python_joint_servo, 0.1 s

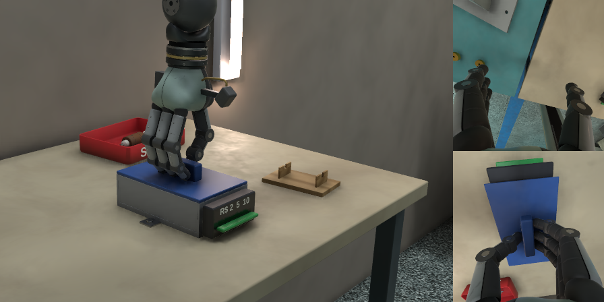R joints 99 23 -113 97 -66 6 89, 528 -85 75, 1 7 -100, 26 96 7, 16, tips 0 -18 144, 23 15 146, 0 15 146, -23 16 146. L joints 113 41 -124 86 -72 19 -137, 591 320 160, 0 0 -100, 0 -100 0, 126, tips 0 76 145, 23 -74 147, 0 -74 147, -23 -74 147. Torso joints 788. Base. Camera 66 740 401, 40 -86 -31, -90 -43 3
right.servo_j([1.720, 0.408, -1.966, 1.700, -1.149, 0.101, 1.552])
right.gripper.move(0.016)
right.move_thumb(0.000, -0.018, 0.144)
right.move_index(0.023, 0.015, 0.146)
right.move_middle(0.000, 0.015, 0.146)
right.move_ring(-0.023, 0.016, 0.146)
left.servo_j([1.980, 0.709, -2.171, 1.503, -1.265, 0.327, -2.391])
left.gripper.move(0.126)
left.move_thumb(0.000, 0.076, 0.145)
left.move_index(0.023, -0.074, 0.147)
left.move_middle(0.000, -0.074, 0.147)
left.move_ring(-0.023, -0.074, 0.147)
torso.move(0.788)
base.move(0.000, 0.000, 0.000)

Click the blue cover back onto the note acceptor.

right.servo_j([1.719, 0.408, -1.967, 1.699, -1.149, 0.101, 1.551])
right.gripper.move(0.029)
right.move_thumb(0.000, -0.026, 0.144)
right.move_index(0.023, 0.024, 0.146)
right.move_middle(0.000, 0.024, 0.146)
right.move_ring(-0.023, 0.024, 0.146)
